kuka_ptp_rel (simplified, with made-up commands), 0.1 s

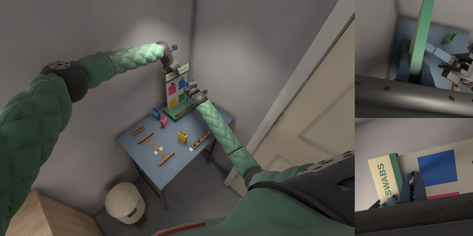R joints 12 22 -4 90 5 -10 107, 922 -416 1046, 100 2 0, 0 0 -100, 4. L joints 82 -9 -103 46 101 -47 -18, 939 -365 1105, 17 -46 -87, -94 -34 0, 15. Torso joints 938. Base. Head -23 49. Camera 136 -35 1694, 60 -25 -76, -39 -92 0

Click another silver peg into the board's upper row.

R: PTP_REL {A1 0.31, A2 -0.15, A3 -0.10, A4 -0.32, A5 -0.03, A6 0.02, A7 -0.10}
R: GRIP(0.0)
L: GRIP(0.0)
